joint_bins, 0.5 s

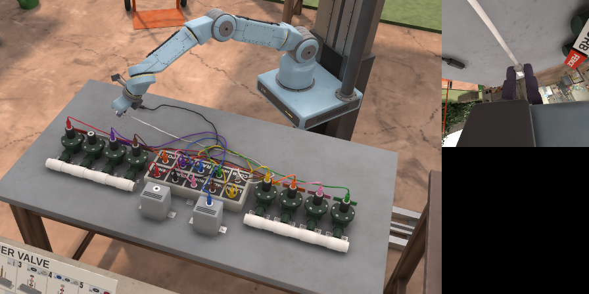R joints 7 60 14 55 -54 60 -116, 803 -66 75, 33 -29 -90, 85 50 15, 13. Torso joints 476. Base. Camera 1264 1303 1268, -39 -60 -69, -86 52 3

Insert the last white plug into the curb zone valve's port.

134 117 141 114 156 142 155 0 128 128 128 128
